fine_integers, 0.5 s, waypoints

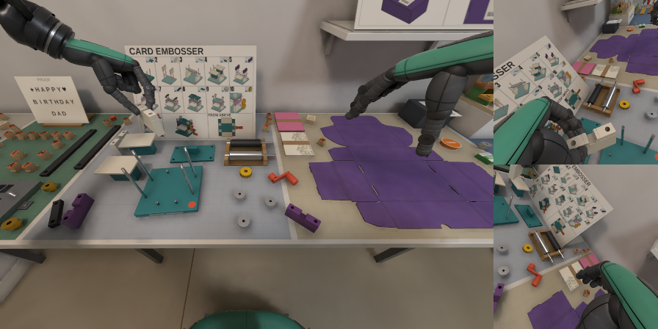R 430 -227 229, 0 0 -100, 87 49 0, 96, tips 15 -12 123, 21 106 124, 4 106 125, -13 107 122, -28 104 102. L 547 234 206, -24 -26 -93, -75 66 1, 10, tips 15 -34 124, 24 -58 126, 7 -59 125, -10 -43 56, -22 -42 51. Base. Head 0 32. Camera 200 0 384, 69 0 -72, 0 -100 0
43022,-22750,22876,15910,27056,-22,9600,1496,-1207,12305,2111,10566,12423,396,10633,12532,-1254,10670,12162,-2815,10436,10223,54655,23433,20646,11628,-25460,1972,1019,1541,-3355,12394,2425,-5828,12552,674,-5920,12507,-1036,-4294,5566,-2189,-4176,5069,0,0,0,-14,5528

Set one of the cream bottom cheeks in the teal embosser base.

43006,-22741,22885,15911,27059,-13,9600,1492,-1200,12307,2112,10562,12425,393,10631,12533,-1256,10666,12164,-2816,10434,10224,52067,18531,20016,6367,-27078,1066,0,2041,-6055,11294,2121,-4396,11955,583,-4615,11908,-1058,-4327,5542,-2150,-4172,5069,-2,1,2,7,5529
